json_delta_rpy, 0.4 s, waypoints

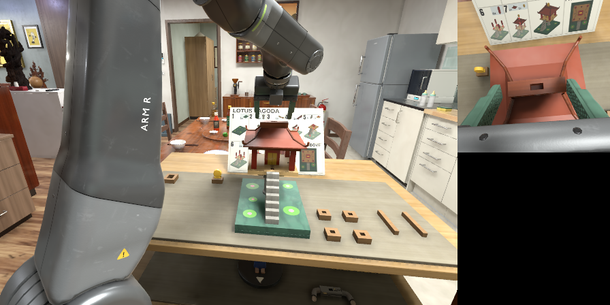R 603 -237 1169, 58 -2 -82, -3 -100 0, 83. Base. Camera -97 -183 1299, 93 11 -34, 11 -99 0

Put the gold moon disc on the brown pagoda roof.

{"arm": {"position": {"x": 20.9, "y": 52.8, "z": 28.6}, "rotation": {"roll": 4.4, "pitch": -12.9, "yaw": -5.8}, "grip": 0.32}, "base": {"forward": 0.0, "left": -0.1, "turn_left": 0.0}}
